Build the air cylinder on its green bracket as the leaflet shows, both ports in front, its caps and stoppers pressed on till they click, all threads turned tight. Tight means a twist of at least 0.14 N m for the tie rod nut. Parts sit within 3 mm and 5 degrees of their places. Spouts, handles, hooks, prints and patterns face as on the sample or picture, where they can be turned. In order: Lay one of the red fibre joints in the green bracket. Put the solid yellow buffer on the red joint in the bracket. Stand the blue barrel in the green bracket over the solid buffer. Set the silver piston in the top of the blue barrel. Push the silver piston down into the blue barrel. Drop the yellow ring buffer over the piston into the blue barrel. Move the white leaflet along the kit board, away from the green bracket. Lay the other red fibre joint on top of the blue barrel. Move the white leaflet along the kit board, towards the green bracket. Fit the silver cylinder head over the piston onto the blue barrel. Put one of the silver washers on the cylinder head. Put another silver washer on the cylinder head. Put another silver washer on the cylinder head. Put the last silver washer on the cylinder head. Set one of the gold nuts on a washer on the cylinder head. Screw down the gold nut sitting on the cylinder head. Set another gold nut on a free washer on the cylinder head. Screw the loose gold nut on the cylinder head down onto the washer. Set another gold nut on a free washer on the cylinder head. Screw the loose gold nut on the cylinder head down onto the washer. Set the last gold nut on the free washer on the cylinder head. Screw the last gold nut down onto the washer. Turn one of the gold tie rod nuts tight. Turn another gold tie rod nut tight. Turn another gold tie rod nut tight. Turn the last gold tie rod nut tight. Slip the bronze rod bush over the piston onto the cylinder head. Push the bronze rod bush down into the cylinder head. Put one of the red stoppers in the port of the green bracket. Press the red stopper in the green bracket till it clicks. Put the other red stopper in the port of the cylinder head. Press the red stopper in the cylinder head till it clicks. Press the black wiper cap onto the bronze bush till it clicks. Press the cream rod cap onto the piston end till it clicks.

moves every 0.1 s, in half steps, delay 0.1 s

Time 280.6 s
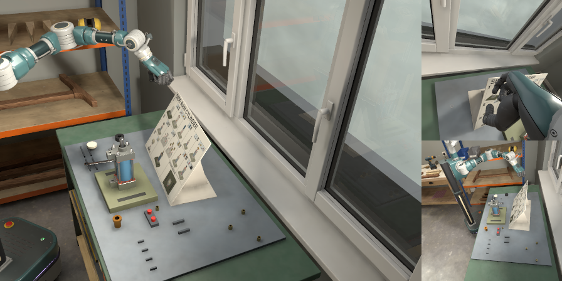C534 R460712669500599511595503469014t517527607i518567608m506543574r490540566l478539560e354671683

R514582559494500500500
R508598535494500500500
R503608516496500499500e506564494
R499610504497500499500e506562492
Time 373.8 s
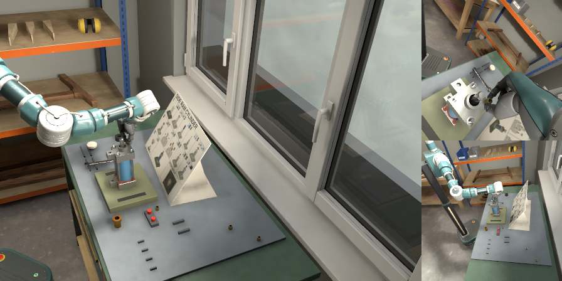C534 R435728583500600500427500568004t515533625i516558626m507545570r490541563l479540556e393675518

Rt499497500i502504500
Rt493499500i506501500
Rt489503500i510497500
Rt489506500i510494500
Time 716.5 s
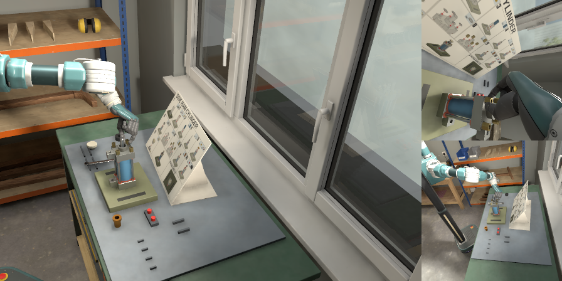C534 R435730583493584446599500486000t515535624i516556625m507544564r490542557l478541551e422645543

R501496497500538500500
R501496497499536498500
R503498497499536498500e495504517
R503498497500536500500
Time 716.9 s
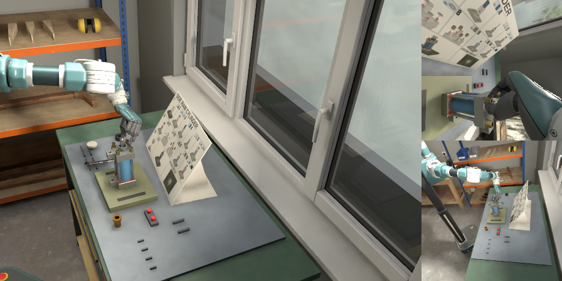C534 R435730583479584450592499461000t514535624i516556625m507545563r490543556l478542550e421647546

R503496497500538500500
R502496495500538500500
R502498495500538500500
R502498495500536500500
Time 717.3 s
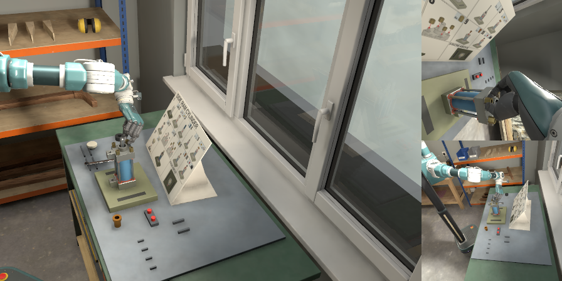C534 R435730583466584457578500438001t514535624i516556625m507545563r490543556l478542550e421649548

R502496495502536499500
R502496493501536497500
R502498493499538498500
R501498496500530500500
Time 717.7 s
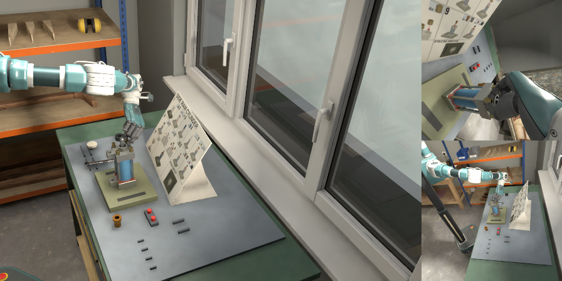C534 R435730583457584468559500420001t514535624i516556625m507545563r490543556l478542550e420651548

hold
R501496496500504500500t508540477i508462476
hold
hold
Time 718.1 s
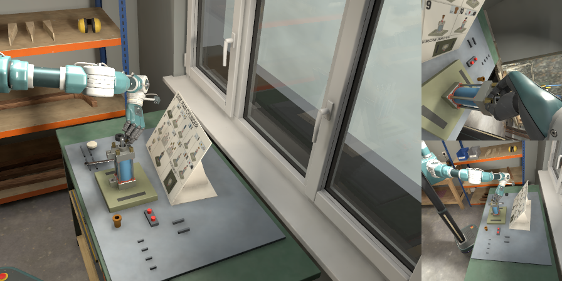C534 R435730583453584472551500414001t514535624i516556625m507545563r490543556l478542550e420651548

R497498499
hold
hold
hold
R497498499
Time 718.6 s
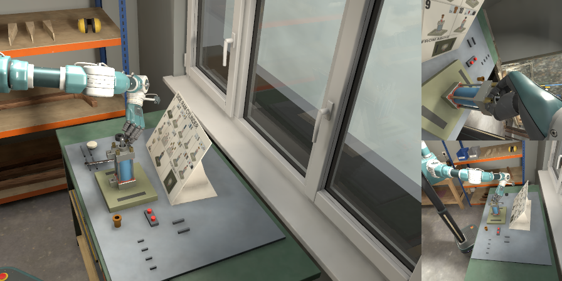C534 R435730583453584472551499414000t514535624i517556625m507545563r490543556l478542550e420651549

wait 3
Rt506530486i505472485
R499498496500498500500t501509497i501491497
Rt500499500i500501500
R499498498t500499500i500502500
Rt500499500i500502500
R497498499500498500500i500502500
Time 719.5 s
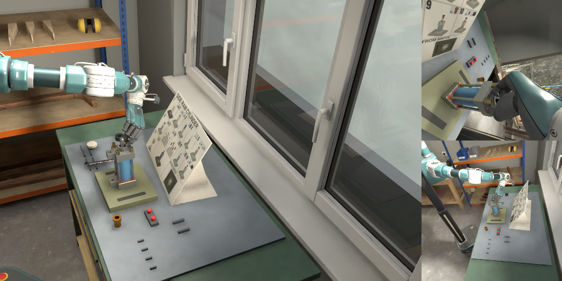C534 R435730583454584471551499414005t514532624i516558625m507545563r490543556l478542550e420651549

R497498499500494500500t500496499i499506500m500500502r500499502l500499501
R496498499500488500500t501496499m500498504r500498504l500499503
R496498499500480500500t502497500m499498508r500497505l501498506
R494498502500472500500t501499501m499499504r500499506l500500504
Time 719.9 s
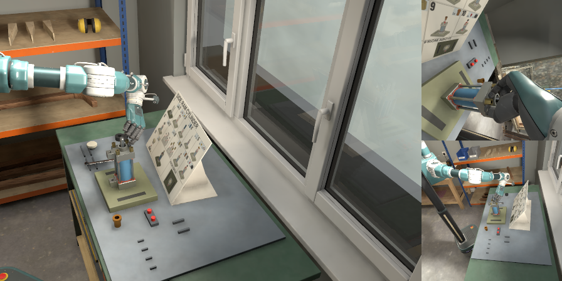C534 R435730583455584469557499418011t514528623i516563625m507544566r490542559l478541553e420651548

R494496502500466500500t500501501m500500502l500500502
R492496503502462499500t500501500m500500502r500501503l500500502
R492498503502462499500t500501500r500500502
R492498503500462500500m500500502r500500502
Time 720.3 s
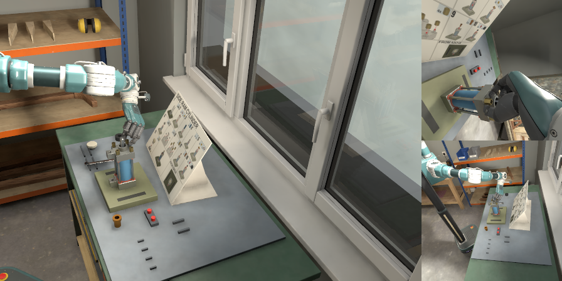C534 R435730583464584459575500434010t515528624i516564625m506543570r490541564l478540557e421649547

R494498502500462500500m500500502l500500502
R494498502500462500500i499500500m500500502r500499501
R494498500500462500500m500500502e504486492
R494498500500462500500m500500502l501499501
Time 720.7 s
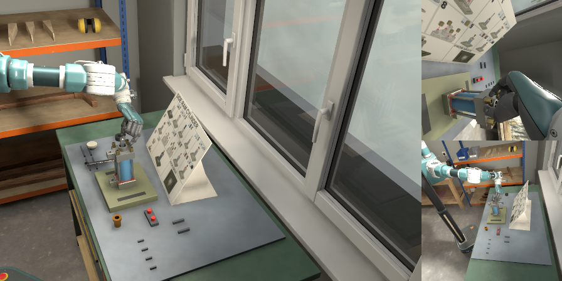C534 R435730583477584451590500457010t515529624i515565625m506543572r490540566l478540559e422648545

R492498501500462500500m500501502
R492498501500464500500
R494498500500464500500
R494498500500462500500
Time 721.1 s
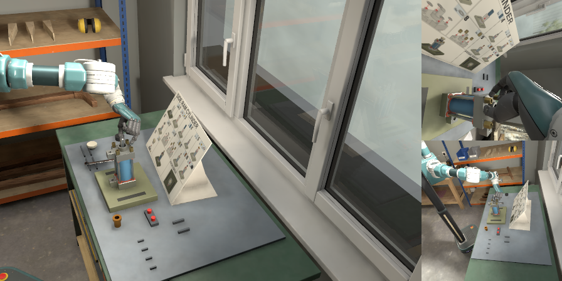C534 R435730583491584446599500483011t515529624i515565625m507544574r490540566l479539560e422646542

R494498500500466500500
R494500500502470499500
R494500500502476499500
R496498499500484500500
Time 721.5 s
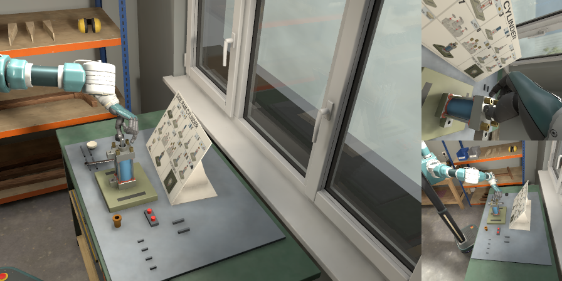C534 R435730584504584446600500508011t515529624i515565625m507544575r490540566l479539560e423645539

hold
R497498499500498500500
hold
hold
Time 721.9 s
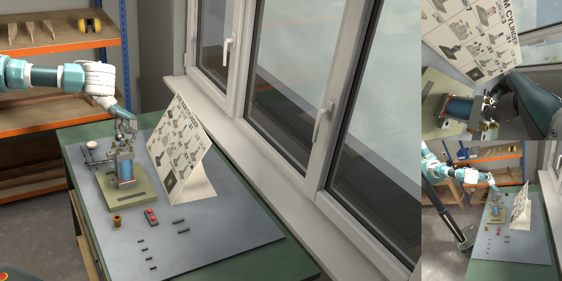C534 R435730584507584446599500513011t515529624i515565625m507544575r490540566l479539560e423645538

R499500496
R500500494
hold
hold
hold
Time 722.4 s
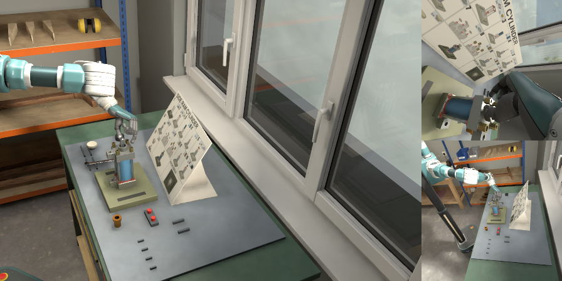C534 R435730583507584446599500513011t515529624i515565625m507544575r490540566l479539560e423645537

Rt500503500i500498500
Rt500505500i500496500
Rt500505500
Rt500505500i500496500
Rt500499500i500496500
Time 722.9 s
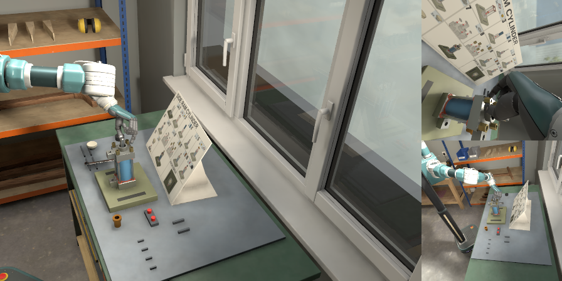C534 R435730583507584446599500513004t515533625i515561625m507544575r490540566l479539560e423645537

Rt500499500i500496500
Ri501495500
Rt501510497i501492497m500500499
Rt503527490i504478489m500500497r500501498l500500498
Rt505540480i507466479r500500497
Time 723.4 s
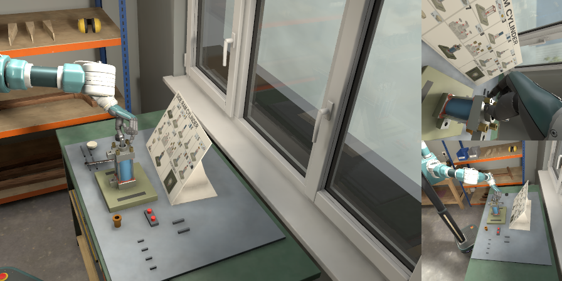C534 R435730583507584446599500513002t515533624i516557625m507544574r490540566l479539560e423645537

Rt506542477i508463476m500500497r500500497l501500497
Rm500500497r500500497
Rm500500497r500500497l501501497
Ri508463476m500500497r500500497
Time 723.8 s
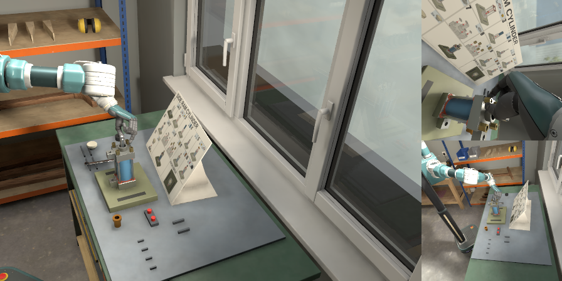C534 R435730583507584446599500513000t514535624i516556625m507544570r490540562l479539556e423645537

Rm500500497r500500497l500500498
R497498499500502500500m500500497r500500497l500500498
R498498501500514500500
R500498500500528500500m500500497r500501498l500501498e496500520
R502498499500536500500
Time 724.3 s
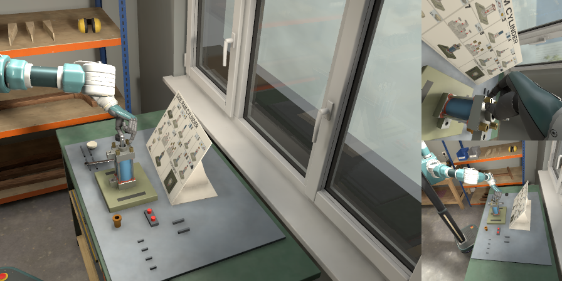C534 R435730583503584446600500506000t514535624i516556625m507544566r491540558l479540553e423645539

R502498499500536500500
R502496499499536498500t508541477m500501498r499501499l500501499
R501496497500536500500
R501498497500538500500
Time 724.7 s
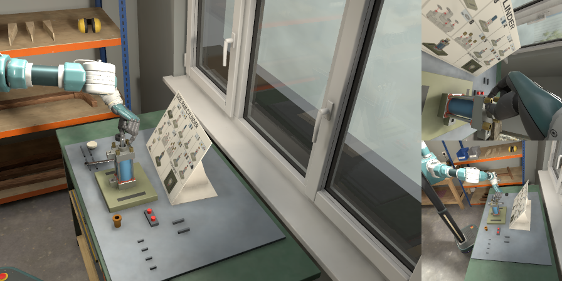C534 R435730583489584447598500480000t514535624i517556624m507545563r490541557l478541551e422647543

R501498497500534500500r500502499
R501496497500522500500
R499496498
hold
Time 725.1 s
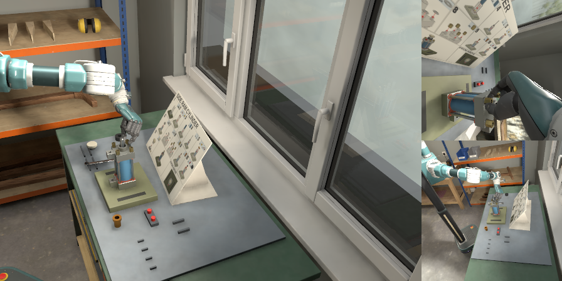C534 R435730583479584450592500461001t513535624i517556624m507545563r490543556l478541551e422648545

hold
R499498498499512498500
R501498497500526500500t510541476i508464477
R501498497500532500500e496502514
